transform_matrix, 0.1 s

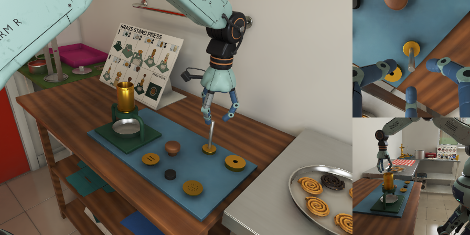R 571 -195 941, -1 0 -100, 99 -11 -1, 49, tips 0 -32 146, 28 16 146, -28 16 147. Base. Camera -71 -401 1312, 77 40 -50, 48 -88 4
matrix: 0.111 0.994 -0.005 0.571 0.994 -0.111 0.004 -0.195 0.003 -0.006 -1.000 0.941; gripper: 0.049; thumb: 0.000 -0.032 0.146; index: 0.028 0.016 0.146; middle: -0.028 0.016 0.147
base: 0.000 0.000 0.000

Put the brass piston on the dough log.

matrix: 0.111 0.994 -0.005 0.571 0.994 -0.111 0.003 -0.195 0.003 -0.005 -1.000 0.921; gripper: 0.043; thumb: 0.000 -0.028 0.146; index: 0.025 0.014 0.146; middle: -0.024 0.013 0.147
